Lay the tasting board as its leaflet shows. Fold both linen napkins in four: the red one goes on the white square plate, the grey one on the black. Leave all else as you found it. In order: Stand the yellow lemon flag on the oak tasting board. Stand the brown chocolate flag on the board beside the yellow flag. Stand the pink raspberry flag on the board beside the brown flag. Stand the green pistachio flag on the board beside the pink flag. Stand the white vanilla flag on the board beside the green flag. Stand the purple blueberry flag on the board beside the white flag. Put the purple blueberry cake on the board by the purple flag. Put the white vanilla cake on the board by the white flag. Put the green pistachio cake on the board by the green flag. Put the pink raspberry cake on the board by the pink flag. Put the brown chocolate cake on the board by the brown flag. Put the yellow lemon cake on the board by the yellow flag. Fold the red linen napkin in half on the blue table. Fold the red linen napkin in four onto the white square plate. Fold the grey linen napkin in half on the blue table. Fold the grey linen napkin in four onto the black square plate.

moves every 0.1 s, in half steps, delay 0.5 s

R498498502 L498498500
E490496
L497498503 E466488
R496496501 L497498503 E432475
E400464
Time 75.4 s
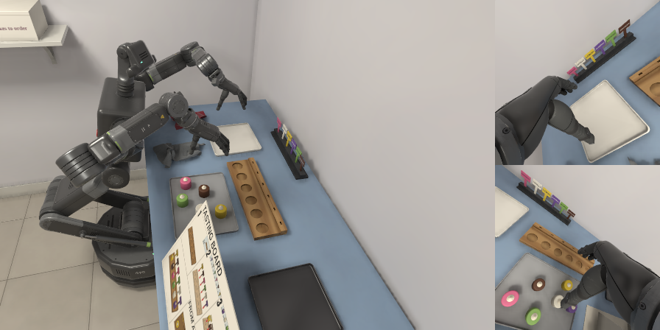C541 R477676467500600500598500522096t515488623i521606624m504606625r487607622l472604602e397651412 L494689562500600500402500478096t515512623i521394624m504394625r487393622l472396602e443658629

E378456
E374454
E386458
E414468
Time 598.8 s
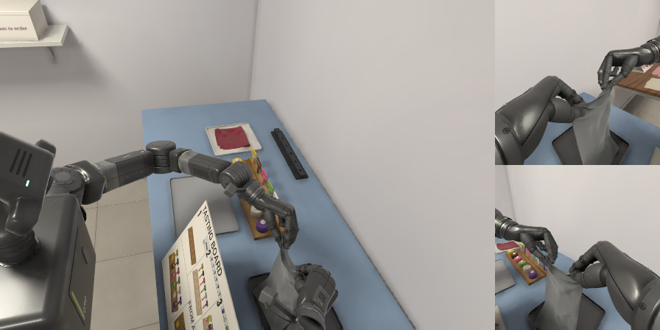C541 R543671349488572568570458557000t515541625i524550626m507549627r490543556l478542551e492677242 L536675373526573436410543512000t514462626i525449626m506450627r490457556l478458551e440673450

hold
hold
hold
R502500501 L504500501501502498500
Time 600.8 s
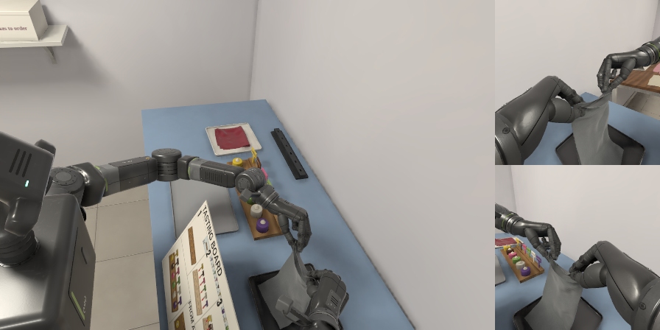C541 R553681352488573567566455560000t515541625i524550626m507549627r490543556l478542551e494682249 L547682376525573437412545516000t514462626i525449626m506450627r490457556l478458551e445676445

R515524504 L513528506501502498500
R515524504 L513526506
R515524504501500498500 L513524504
R515522504501498498500 L513524504
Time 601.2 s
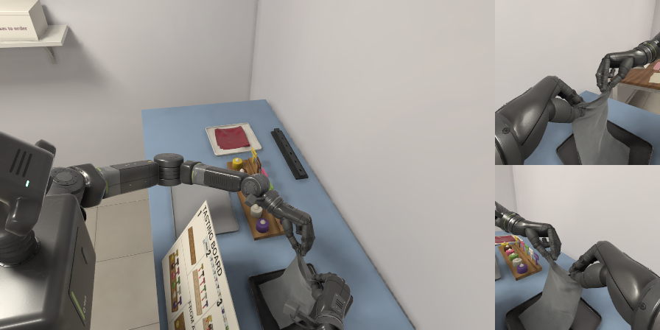C541 R557686353488573567564454561000t515541625i524550625m507549627r490543556l478542551e494685253 L551688377525573436413546518000t514462626i525449626m506450627r490457556l478458551e447679442

R515522504 L513522506502502501500
R513520504 L511518505502502499500
R512518503 L509520505
R510516503501500498500 L510518503
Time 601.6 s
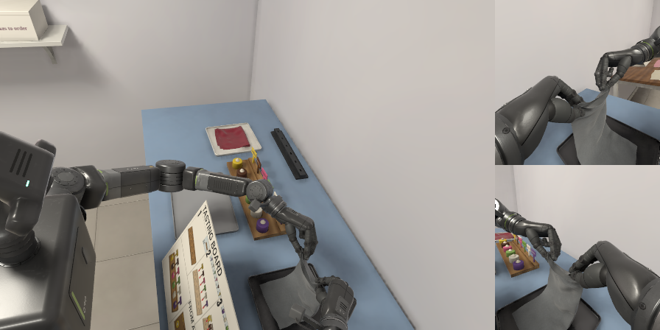C541 R560692354488573567563454562000t515541625i524550626m507549627r490543556l478542551e495687257 L554694378525573436414547519000t514462626i525449626m506450627r490457556l478458551e449683439

R510514503 L510516503
R510514503499498498500 L508514502501502498500
R508510502 L505512504
R504504501 L503504503
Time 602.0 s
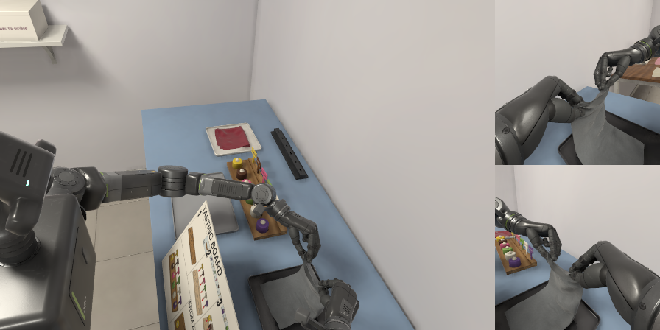C541 R564697355487573567562453563000t515541625i524550626m507549627r490543556l478542551e495689262 L557700379525574437414546521000t514462626i525449626m506450627r490457556l478458551e451685435

hold
hold
hold
hold
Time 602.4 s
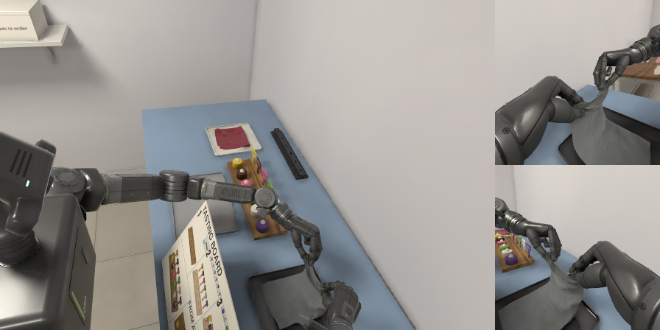C541 R566701356488573567562453563000t515542625i524550625m507549627r490543556l478542551e495689265 L560704379525574437414547521000t514462626i525449626m506450627r490457556l478458551e452687432

hold
hold
R497496497
hold
hold
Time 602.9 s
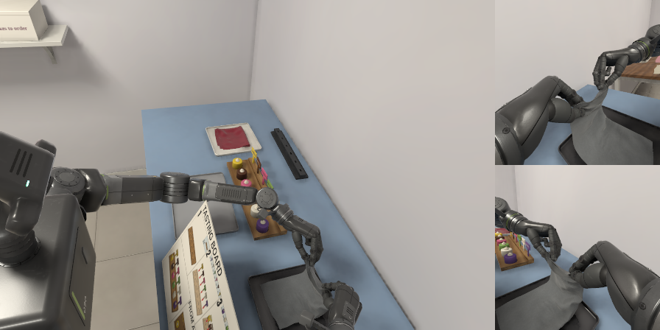C541 R567702356488574567561453563000t515542625i524550625m507549627r490543556l478542551e495689266 L560705380525574437414547521000t514462626i525449626m506450627r490457556l478458551e452687431

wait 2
R494502498 L492502500
R488508497500498500500 L488508499500502500500
R485512496501498498500 L484512498
R483514495501496498500 L482512497501504498500
R481516495501496498500 L480514498
R478516496501496498500 L478516498501504498500
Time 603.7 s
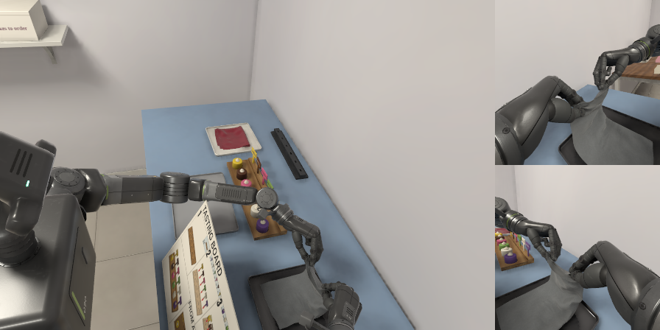C541 R567702356488574567561453563000t515542625i524550626m507549627r490543556l478542551e495689266 L560705380525573437414547521000t514462626i525449626m506450627r490457556l478458551e453687431

R479518494501496498500e491510487 L476518495501504498500
R477520493499496498500 L476520495501504498500
R477522493499496498500 L476520495502504499500
R475524493501494498500 L476520495502506499500
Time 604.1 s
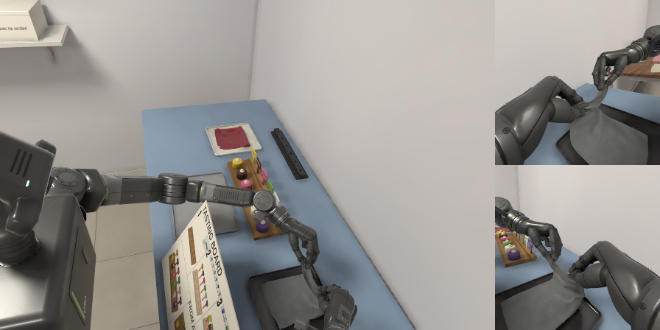C541 R564705355487573567560452564000t515542625i524550625m507549627r490543556l478542551e494692264 L558708379524574437415548523000t514462626i525449626m506450627r490457556l478458551e451689432

R475522493501494498500 L474520495501506498500e486510506
R474524495499494498500 L474522497501506498500
R474522495501496498500 L474520497501504496500
R473522494501496498500 L473520494501504496500
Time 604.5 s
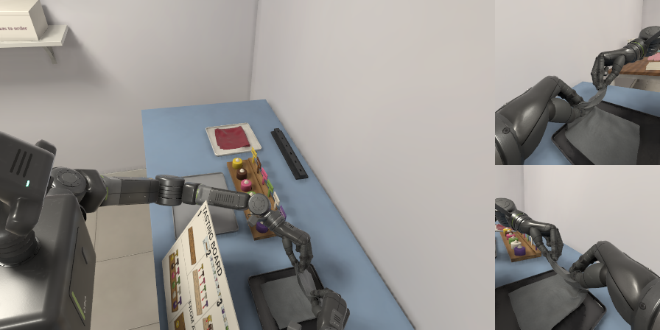C541 R560709354487574566557451566000t515542624i524550625m507549627r490543556l478542551e492694262 L553712378523574436416548525000t514462626i525449626m506450627r490457556l478458551e447693433

R473522492501494496500 L473522494502506499500
R473524492499494496500 L473522494502506499500
R475524493499494498500 L474520495501506498500
R475522493499494498500 L474520495501506498500
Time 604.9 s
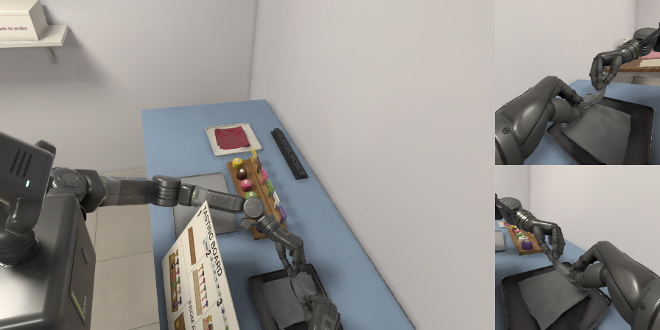C541 R555715353485574565554451568000t515542624i524550626m507549627r490543556l478542551e489698260 L548717377522574437418549529000t514462626i525449626m506450627r490457556l478458551e444695434

R475520493501494498500 L474518495501506498500
R475520493501494498500 L474518495501506498500
R477520493 L476518495502506499500
R479518494499496498500 L478516496
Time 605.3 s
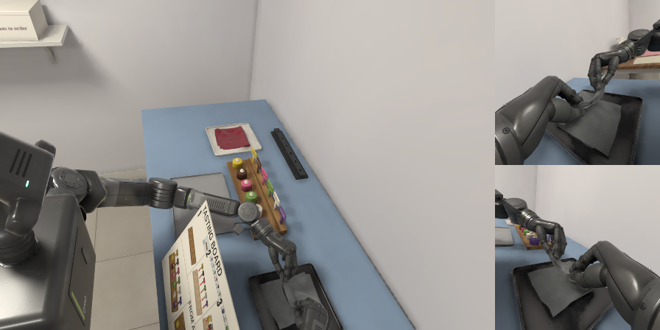C541 R550720352485574565551449570000t515542624i524550626m507549627r490543556l478542551e485701258 L543722376521575437420550532000t514462626i525449626m506450627r490457556l478458551e440699435

R481516495499496498500 L480514496501504498500
R483514495501494498500 L480512496501504498500
R485512496 L482512497
R487510496 L486508498502504499500
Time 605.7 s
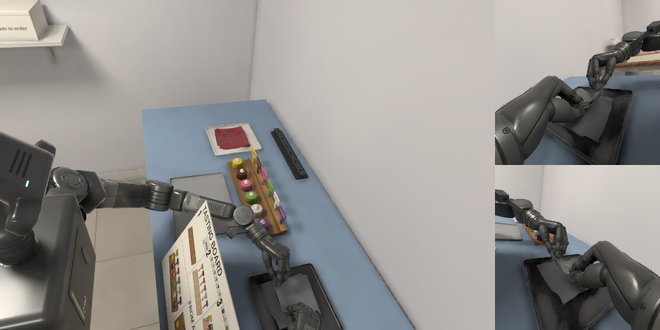C541 R545725351483575564547449572000t515542624i524550626m507549627r490543556l478542551e482704256 L538726375520575436422551536000t514462626i525448626m506450627r490457556l478458551e437702435

R491504495498498499500 L492504500
R497500497 L496498501500502500500
hold
hold
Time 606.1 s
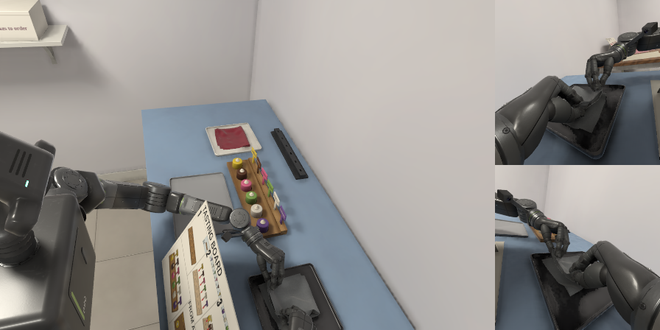C541 R542729350482575564544448573000t515542624i524550626m507549627r490543556l478542551e480706255 L535729373519575437423552538000t514462626i525448626m506450626r490457556l478458551e434704435

hold
hold
hold
hold
hold
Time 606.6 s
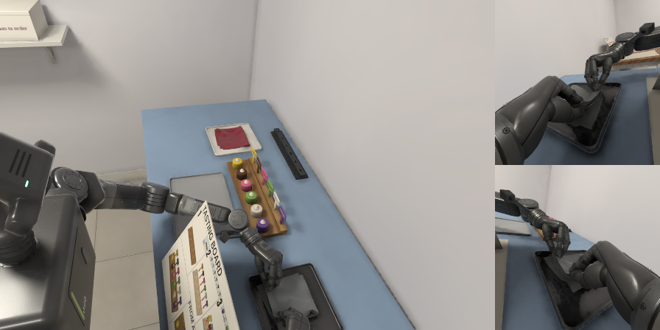C541 R540730349482575563544448574000t515542624i524550626m507549627r490543556l478542551e479707254 L533731373518575437424552540000t514462626i525448626m506450626r490457556l478458551e433705435

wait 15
R499498498 L498498501
R497500497 L496500501
R495500496 L493500502
R495500496t505535482m497481488 L493498502i494519491
Rt503525488i497489495m498488492r500499502l500499501 Lt504470486i496512494m499512492r500501502l500501501
Rt501506496i499502498m499502496r500499504l501498503 Lt502491495i499497499m500498497r500502507l501501503
R499498498t500491500i500511500m500512499r500497507l500499505 Lt501506498i500491499m502488499r500502505l501502507
Rt500488500i500514500m500512499r500498507l500499504 Lt501509499i499490499m503487500r500501503l500501505
Rt500487501i500510499m500511500 Lt500512500i499492499m502489500r500500502
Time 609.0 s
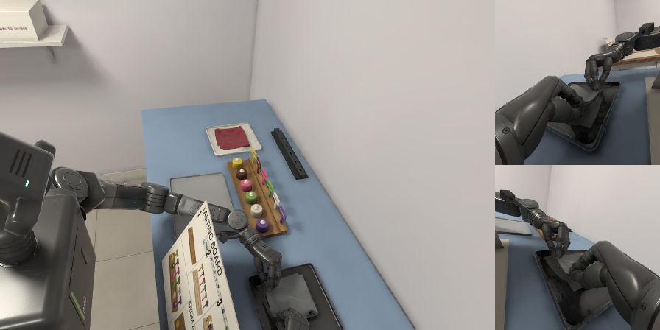C541 R539731349482575563544448574000t515542624i524550626m507549627r490543556l478542551e479707254 L532731373518575437424552540000t514462626i525448626m506450626r490457556l478458551e433705435

Rt500495501i500503500m500504500l500500502 Lt500505501i500497500m500496500r500500502l500500502
Ri500499500m500500501r500500502 Lr500500502
Rt500501500l500500502 Lm500501500r500500502
R498496501m500499500 Lr500500502l500500501
